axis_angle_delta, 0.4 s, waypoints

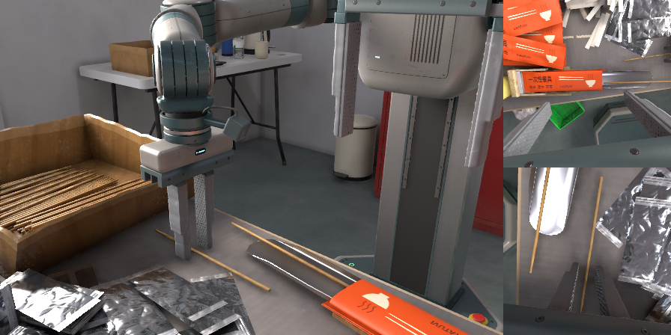R 725 -25 15, 0 0 -100, 100 0 0, 30. L 676 255 228, 0 0 -100, 0 -100 0, 128. Camera 1104 441 366, -69 -63 -36, -68 74 0

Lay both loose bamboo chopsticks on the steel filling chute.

right position: 0.0 0.0 -0.3; rotation: 0.38 -0.89 0.23 0.1; gripper: 0.0
left position: 0.0 0.0 0.0; rotation: 0.50 -0.85 0.13 0.1
